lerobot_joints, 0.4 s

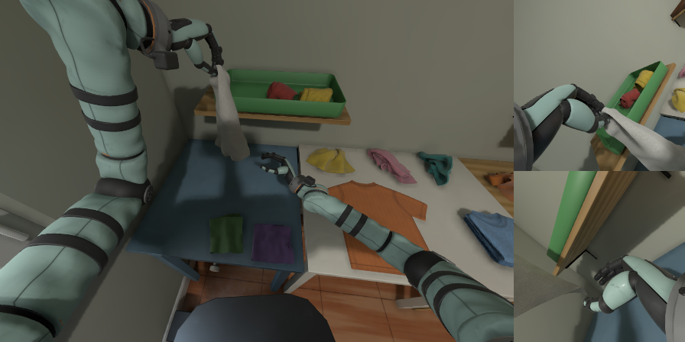R joints 31 37 -41 96 51 11 82, 545 -52 940, 16 97 17, 99 -17 1, 35, tips 13 15 104, 18 63 105, 3 64 105. L joints 73 17 0 110 80 -125 55, 545 63 1222, 40 -28 -87, -72 50 -49, 0, tips 14 -35 103, 19 -47 105, 4 -46 104. Torso joints 233. Base. Head -3 41. Camera 149 -5 1354, 65 -4 -76, -5 -100 1
{"right_j1.pos": 31.5, "right_j2.pos": 37.4, "right_j3.pos": -41.2, "right_j4.pos": 95.9, "right_j5.pos": 51.3, "right_j6.pos": 11.0, "right_j7.pos": 81.7, "right_grip.pos": 44, "right_thumb_x.pos": 12.9, "right_thumb_y.pos": 15.4, "right_thumb_z.pos": 104.3, "right_index_x.pos": 17.6, "right_index_y.pos": 63.1, "right_index_z.pos": 105.4, "right_middle_x.pos": 3.5, "right_middle_y.pos": 63.5, "right_middle_z.pos": 105.1, "left_j1.pos": 73.2, "left_j2.pos": 17.2, "left_j3.pos": 0.3, "left_j4.pos": 109.9, "left_j5.pos": 80.1, "left_j6.pos": -124.5, "left_j7.pos": 55.1, "left_grip.pos": 0, "left_thumb_x.pos": 13.9, "left_thumb_y.pos": -35.0, "left_thumb_z.pos": 103.3, "left_index_x.pos": 18.7, "left_index_y.pos": -47.1, "left_index_z.pos": 104.8, "left_middle_x.pos": 4.1, "left_middle_y.pos": -46.3, "left_middle_z.pos": 104.3, "t1.pos": 232.8, "forward.pos": 0.0, "left.pos": 0.0, "turn_left.pos": 0.0, "pan.pos": -2.8, "tilt.pos": 41.2}

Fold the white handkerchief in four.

{"right_j1.pos": 31.5, "right_j2.pos": 37.4, "right_j3.pos": -41.2, "right_j4.pos": 95.9, "right_j5.pos": 51.3, "right_j6.pos": 11.0, "right_j7.pos": 81.7, "right_grip.pos": 44, "right_thumb_x.pos": 12.3, "right_thumb_y.pos": 15.1, "right_thumb_z.pos": 103.8, "right_index_x.pos": 17.6, "right_index_y.pos": 63.6, "right_index_z.pos": 105.1, "right_middle_x.pos": 3.5, "right_middle_y.pos": 63.3, "right_middle_z.pos": 105.3, "left_j1.pos": 73.0, "left_j2.pos": 17.8, "left_j3.pos": 2.2, "left_j4.pos": 108.4, "left_j5.pos": 84.5, "left_j6.pos": -122.7, "left_j7.pos": 50.2, "left_grip.pos": 0, "left_thumb_x.pos": 14.3, "left_thumb_y.pos": -49.2, "left_thumb_z.pos": 97.2, "left_index_x.pos": 17.4, "left_index_y.pos": -37.4, "left_index_z.pos": 100.8, "left_middle_x.pos": 3.4, "left_middle_y.pos": -43.2, "left_middle_z.pos": 103.1, "t1.pos": 232.8, "forward.pos": 0.1, "left.pos": 0.0, "turn_left.pos": 0.0, "pan.pos": -2.8, "tilt.pos": 41.2}
